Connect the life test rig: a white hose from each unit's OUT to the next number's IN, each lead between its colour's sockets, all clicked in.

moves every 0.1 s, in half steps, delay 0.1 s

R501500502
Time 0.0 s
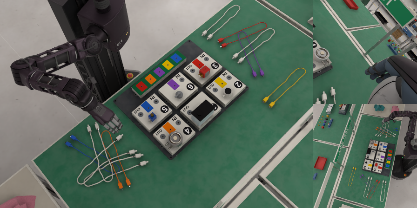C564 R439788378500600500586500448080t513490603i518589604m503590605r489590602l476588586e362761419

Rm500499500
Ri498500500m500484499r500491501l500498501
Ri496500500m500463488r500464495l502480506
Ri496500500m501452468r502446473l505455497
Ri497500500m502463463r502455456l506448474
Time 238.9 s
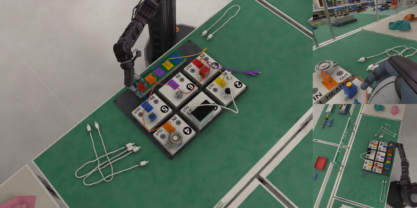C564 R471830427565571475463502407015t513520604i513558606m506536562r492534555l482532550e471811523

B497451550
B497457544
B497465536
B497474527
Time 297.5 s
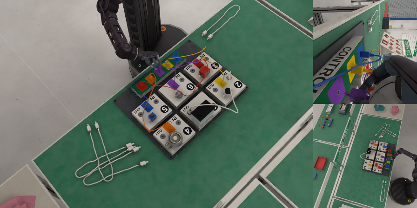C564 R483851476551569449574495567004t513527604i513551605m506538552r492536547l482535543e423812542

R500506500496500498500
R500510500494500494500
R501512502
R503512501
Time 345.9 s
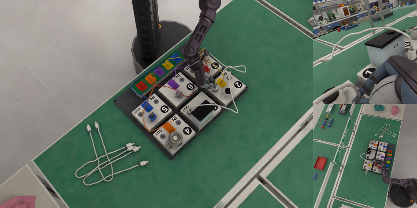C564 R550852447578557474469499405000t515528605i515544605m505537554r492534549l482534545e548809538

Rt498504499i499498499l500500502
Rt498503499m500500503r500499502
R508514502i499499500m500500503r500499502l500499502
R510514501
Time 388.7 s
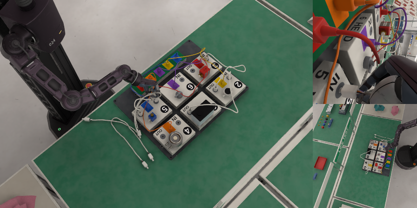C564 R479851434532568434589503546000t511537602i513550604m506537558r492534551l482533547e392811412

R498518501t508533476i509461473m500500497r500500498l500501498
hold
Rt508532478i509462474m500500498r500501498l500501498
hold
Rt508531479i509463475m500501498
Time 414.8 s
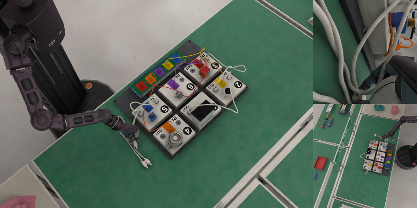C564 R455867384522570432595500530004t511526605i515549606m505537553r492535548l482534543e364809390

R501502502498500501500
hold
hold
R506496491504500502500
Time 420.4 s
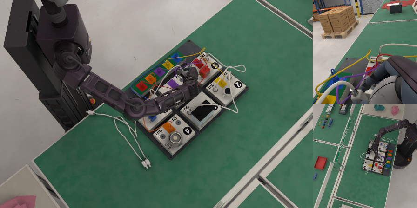C564 R512843463447567552576509565005t512525605i514549606m505538553r491536547l482535542e461799395

R493528507
hold
R498500501
hold
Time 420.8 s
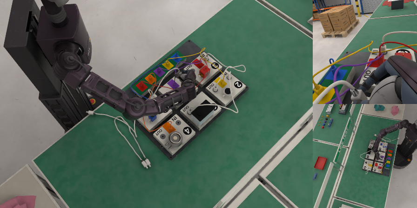C564 R511849464447566553576509565005t512525605i514549606m505538553r491536547l482535542e460801396

hold
R504508499498500501500
R509516499497500502500
R507516500
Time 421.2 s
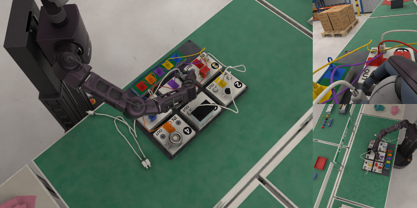C564 R512850463446566552576510564005t512525605i514549606m505538553r491536547l482535542e461801397

R501510502
R498508501
R498506501
R498506501
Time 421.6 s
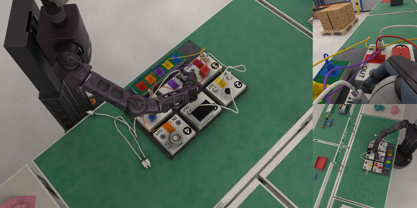C564 R513853463446567552576511564005t512525605i514549606m505538553r491536547l482535542e461802400

R499506503
R500504500
R501502497
R504500495t502515495
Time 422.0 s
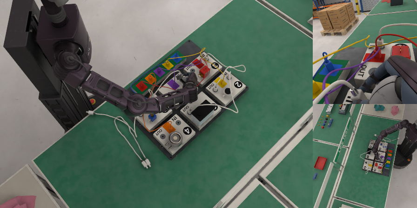C564 R513853463446567552576511564005t512525605i514549606m505538553r491536547l482535542e461803401

R504500495
R502504496
R499506498
R497506499
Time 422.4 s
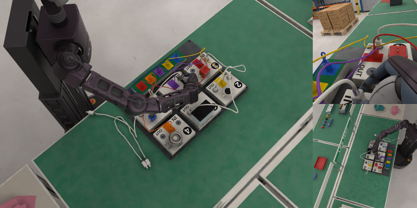C564 R514854462446566552576511565005t512525605i514549606m505538553r491536547l482535542e462803401

hold
hold
Rt501519493i502482492
R500506500t501520493i502481492
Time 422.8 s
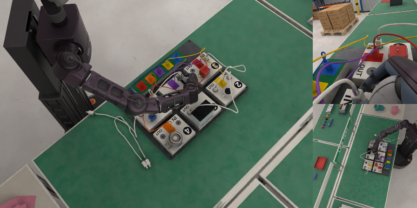C564 R514854462446566552576511565005t513526605i514549606m505538553r491536547l482535542e462803401

R499508498
R500510500
R501514502
R499518503
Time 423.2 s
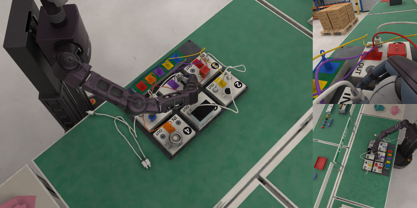C564 R514855461446566552576511564004t512526605i520547606m505538553r491536547l482535542e462803402

R497520502t502520493
R498518501
hold
R498516501t503520493i497482491
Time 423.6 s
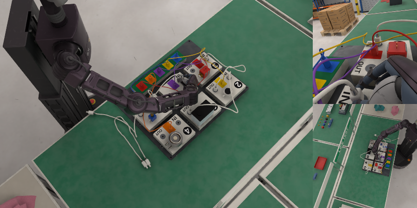C564 R514856461446566552576511565004t513526605i520547606m505538553r491536547l482535542e462804403

hold
hold
hold
Ri501482493
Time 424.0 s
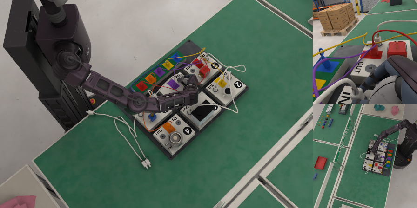C564 R514856461446566552576510565005t514525605i515548605m505538553r491536547l482535542e462804403

R496512501t501515496i501487496
R496504501t500504499i499496499
R497496502t499499500i497501499
R497498502t499496500i499503499
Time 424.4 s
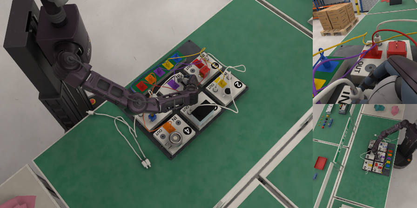C564 R514856461446567552576511564007t514524605i516549606m505538553r491536547l482535542e462804402

R497494502t500495500i499504499
R494478502
R492466503t500499500i499504500m500500501r500500501l500500501
R492474503t500502499i499503500m500499504r500499504l500499503
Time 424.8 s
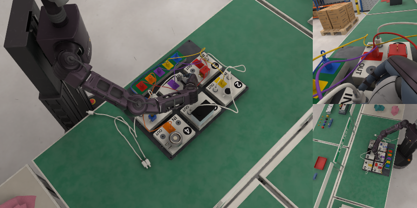C564 R513853461446567552576511564013t514520605i515553605m505538553r491536547l482535543e461803400

Rt499503499i498502500m500500505r500499503l501497503
Rt499502500m500500505r500498505l500499503
Rt499501500m500500505r500500503
R498498501t500504500i500496500m500499505r500499505l500500504
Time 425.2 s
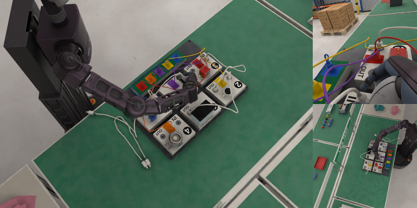C564 R513851461446567552576511564012t513522605i513555605m506538558r491534552l481533546e461802398

Rt500505500
R497496499i500496500l501499503
Rt499504500i500495500
Rt499504500
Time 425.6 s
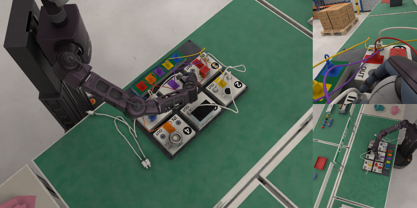C564 R513851461446567552576511564004t513527604i513551605m506537562r491534556l482533550e461802397

Rt500507498i501493498
R499500503t501512496i502488496m500500498r500500498l500501499
R499502503t501513495i502488495m500500497l500500498
R502504503t501513495i502488495r500500497
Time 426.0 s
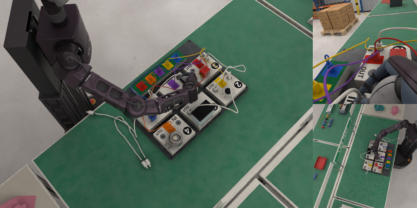C564 R513850461446567552576511564000t512530604i514548605m506537561r491534555l482533549e461802398

R499508503t502514495i503486494m500500497l501500498
R498512501t502515495r500500498l501501498
R497518499i502485493m500500497r500500498
R496522501t501517494i501484493r500500498l500500498
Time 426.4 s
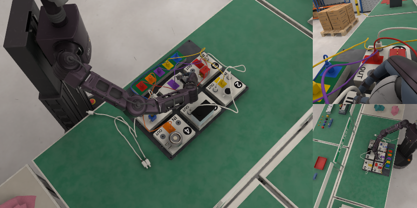C564 R514851461447566552576510564000t514531604i515547605m506537557r492534552l483534547e461802399

R496528501t500518493i501483492r500501498l500500498
R494534499t501519492i503482492
R493532497t500519492i502481491
Rt498520491i500480490r500501499l500501500
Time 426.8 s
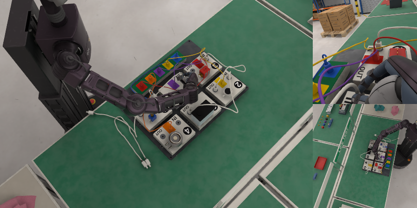C564 R514852462447566553576509564000t518532604i517547605m506537556r492534550l482534545e461803401

Rt498521490i500479489m500500499
Rt500522489i501478488l500501500
R496520501
R496510501t499514494i500485493m500500501r500500501l500500501
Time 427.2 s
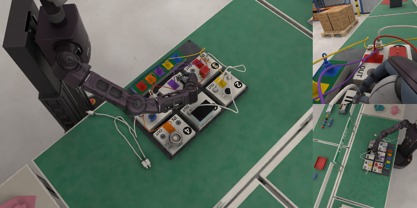C564 R514853462447566553576509565000t515531604i516547605m506537555r492535549l482535545e461803401

R494502499t498499499i499501499m500500505r500500503l501498502e499492488
R496504498t499489501i499511501m500500506r500499505l500499502e501492490
Rt499487501i499512500
Rt499487501i498514501m500499503r500499503l500500501
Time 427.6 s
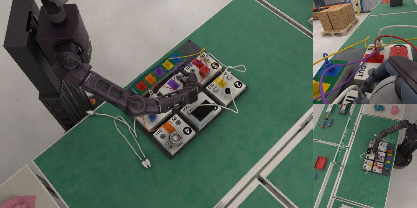C564 R513852462446566552576511565004t513527604i514549604m506537560r492535553l482533547e461802399

R497500502t500495501i499511501m500500501l500500501
R498494504i499503500m500500501l500500501
R503486501i500498500r500500501l500500501
R513478491t500501500l500500501
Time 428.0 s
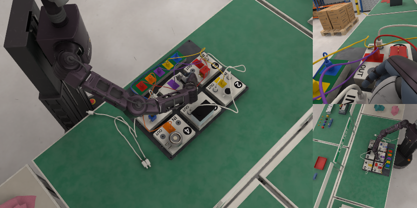C564 R513852461446567552576511564018t513519605i512562605m506537562r492534555l482533548e462801399

R522466478l501499502
R530450470
R534432465495498496500l500500501
R522418478480496485500
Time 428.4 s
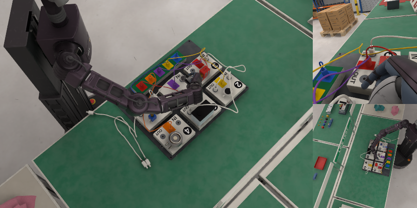C564 R520842455447568551575511565016t513519605i512560605m506537562r492534556l482532550e465796399

R506414491465496473500
R494422499462496472500e498426451
R492436503470496477500e500438468
R494464506484496487500e500464486
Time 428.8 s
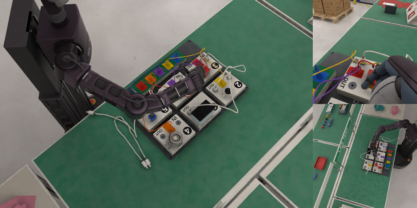C564 R521826453460586531576512564016t513519605i512560605m506537562r492534556l482533550e465781389

hold
hold
hold
B500499498
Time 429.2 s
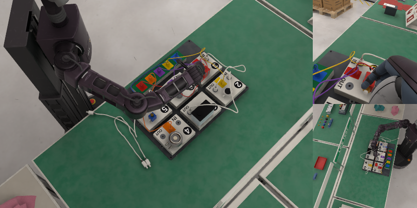C564 R521825453462588528576512564016t513519605i512560605m506537562r492534556l482533550e465780389

B502492487
B504482470
R498500494 B506472455
B507469450
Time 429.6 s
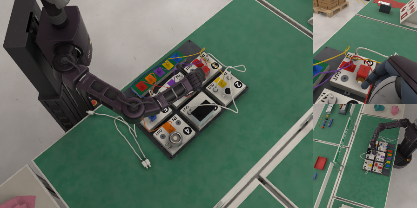C564 R521825442463588530579513560016t513519605i512560605m506537562r492534556l482533550e463780382

B507473457
B504483472
hold
hold
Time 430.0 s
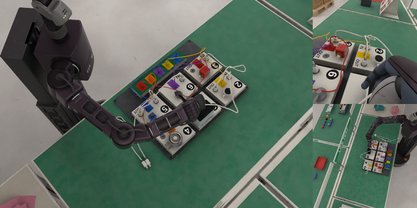C564 R520825414467587535585512551016t513519605i512560605m506537562r492534556l482533550e454780361

hold
hold
hold
hold
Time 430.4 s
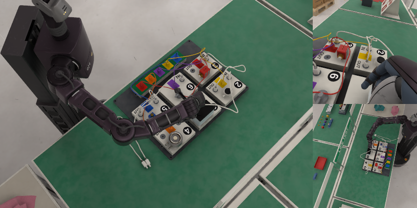C564 R520825416467588534585512551016t513519605i512560605m506537562r492534556l482533550e454780362

hold
hold
R484498491487498492500
R469498475473496485500
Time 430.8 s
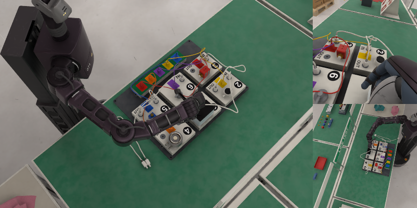C564 R519825415468589531585512551016t513519605i512560605m506537562r492534556l482533550e453779360

R445496455461494478500
R429496442456494474500
R417496431453494474500
R412498427453494474500
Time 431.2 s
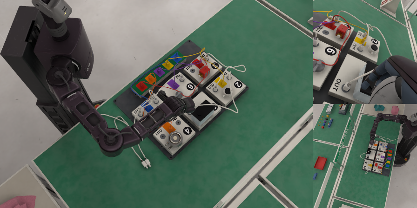C564 R508825404483598506585512551016t513519605i512560605m506537562r492534556l482533550e445774351

R409500422454494475500
R411500422456494477500
R410500421456492477500
R410504421456492477500
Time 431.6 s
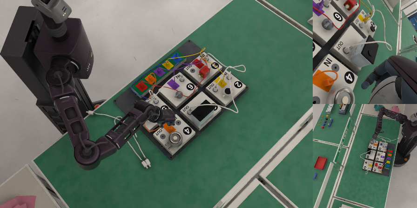C564 R488825383505595469585512551016t513519605i512560605m506537562r492534556l482533550e421770336

R411514422453494476500
R419530429452494475500
R434560441452494475500
R447588454456494477500
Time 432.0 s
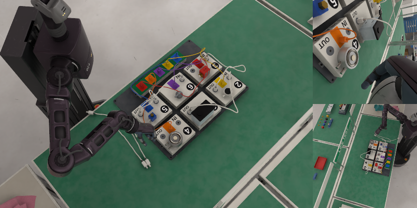C564 R473829368522579443585512551016t513519605i512560605m506537562r492534556l482533550e404771333

R472606476473496485500
R493612493e538546510
R501602502e548544514
R502580503
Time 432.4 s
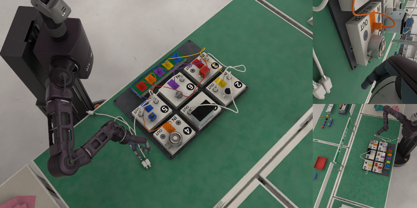C564 R468851363530567432586512550016t513519605i512560605m506537562r492534556l482533550e403778334

R501546502
R501516502500498500500
R499500503
hold
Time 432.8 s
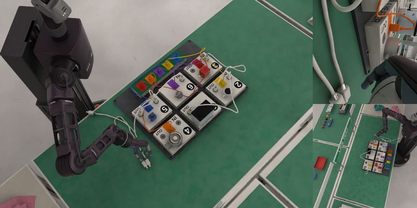C564 R468860363531567432585512551016t513519605i512560605m506537562r492534556l482533550e408784335

hold
hold
R503498501
R504498499
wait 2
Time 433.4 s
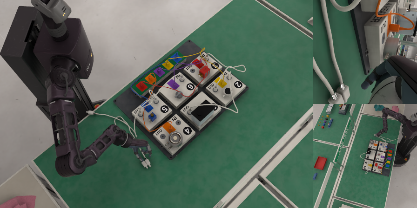C564 R468860363531567432585512551016t513519605i512560605m506537562r492534556l482533550e408783335

hold
R499518520501502497500
R499538534502504496500
R500540529501502497500
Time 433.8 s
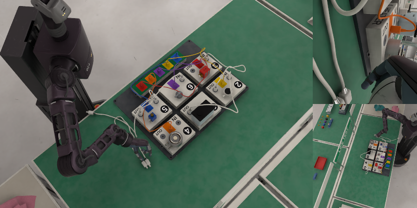C564 R468863366531567433586511550016t513519605i512560605m506537562r492534556l482533550e411787337

R501530512
R499518503
R498508501
R494502499
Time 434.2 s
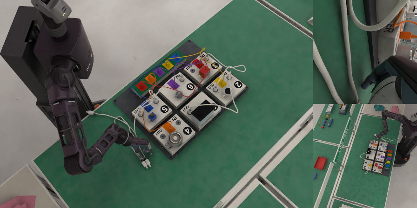C564 R468868367531567432586510550016t513519605i512559605m506537562r492534556l482533550e413791339

R491502497
R488502493
R487502492
R487502492i501498501
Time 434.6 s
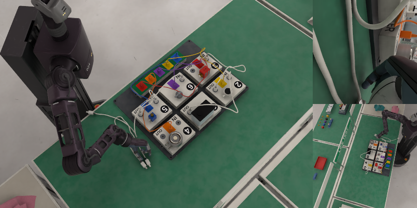C564 R466868366532567433586510550017t513519605i512561605m506537562r492534556l482533550e411790338

R488502493i501497501
R492502496i502496500
R496500498
R500488500i502495499
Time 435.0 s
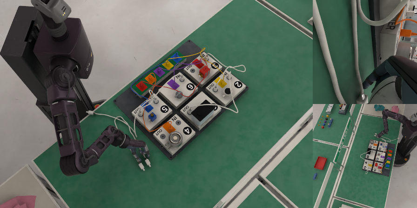C564 R465868365532567433586510550016t513519605i512560606m506537562r492534556l482533550e410789337

R504476499
R519468485i500499500
R527468472i499502500
R520480479
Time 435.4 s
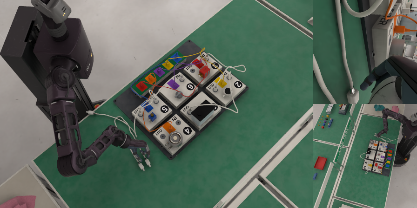C564 R468862361531567432586510550015t513519605i513557605m506537562r492534556l482533550e408785336

R507492493
hold
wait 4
R499502503
hold
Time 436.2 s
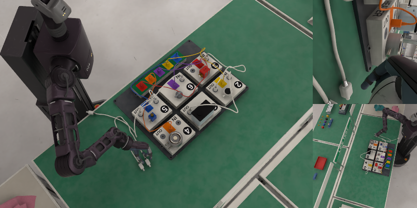C564 R469861360531567432586510550016t513519605i513559605m506537562r492534556l482533550e407784335

hold
hold
R503510508503500501500
R505520511
R504526509
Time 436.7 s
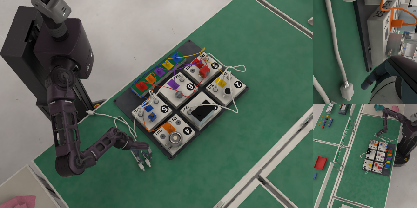C564 R469863361531568433586510550016t513519605i513559605m506537562r492534556l482533550e409786336

R501526504
R499518503
hold
R500502500
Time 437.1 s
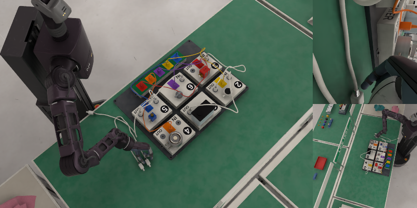C564 R470868362531568433586510550016t513519605i513559605m506537562r492534556l482533550e410788337

hold
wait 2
Rt500506500i500495500
hold
Rt500506500i500495500
